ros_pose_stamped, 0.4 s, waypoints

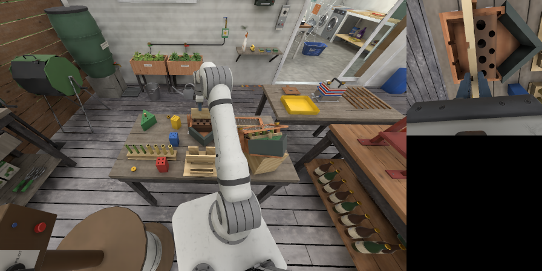R 730 -76 187, 0 0 -100, -95 32 0, 14. Base. Head -17 50. Camera -2 127 789, 62 -19 -76, -29 -96 0
pose: {position: {x: 0.7295, y: -0.0758, z: 0.1872}, orientation: {x: -0.584, y: 0.812, z: 0.002, w: 0.001}}
gripper: {position: 0.0136}
base: {forward: 0.0000, left: 0.0000, turn_left: 0.000}
head: {pan: -0.299, tilt: 0.868}

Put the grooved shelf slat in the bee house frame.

pose: {position: {x: 0.7293, y: -0.0754, z: 0.1566}, orientation: {x: -0.584, y: 0.812, z: -0.001, w: 0.004}}
gripper: {position: 0.0000}
base: {forward: 0.0001, left: 0.0000, turn_left: 0.000}
